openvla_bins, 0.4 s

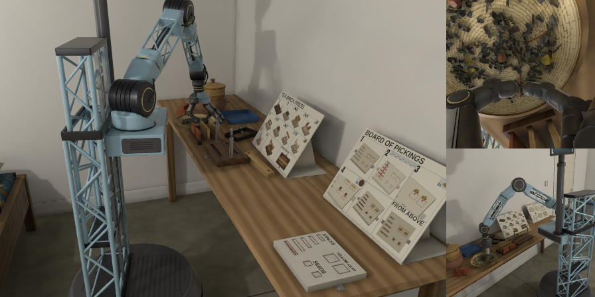R -128 -154 2265, 3 93 37, 99 4 -17, 6, tips 0 -16 157, 30 122 159, 0 13 159, -30 121 159. Base. Camera 1520, 1 -93 -38

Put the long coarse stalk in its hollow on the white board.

128 138 132 128 127 128 13 128 129 129 128 128 128 128 128 128 128 128 128 128 128 128
